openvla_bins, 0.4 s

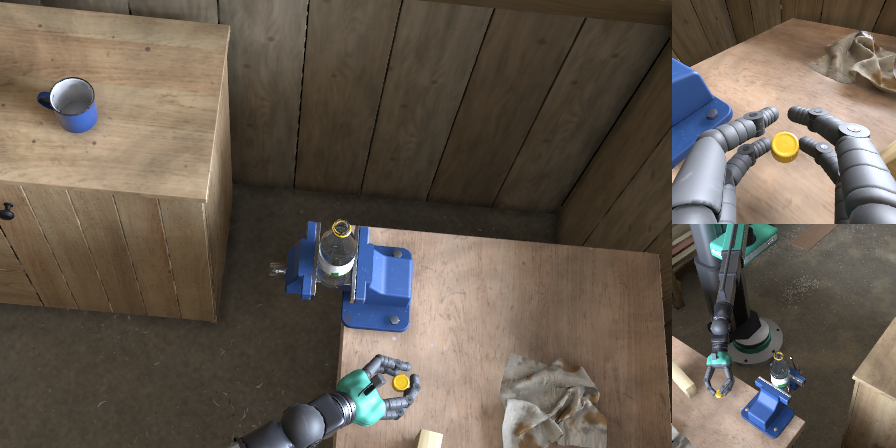R 121 276 1806, 72 -22 66, 53 79 -31, 8, tips 18 -12 145, 18 12 145, -18 22 147, -18 -21 147. Camera 2679, 7 -41 -91

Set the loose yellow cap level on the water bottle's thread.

130 115 99 128 128 128 0 128 134 126 128 119 124 128 119 124 128 138 124
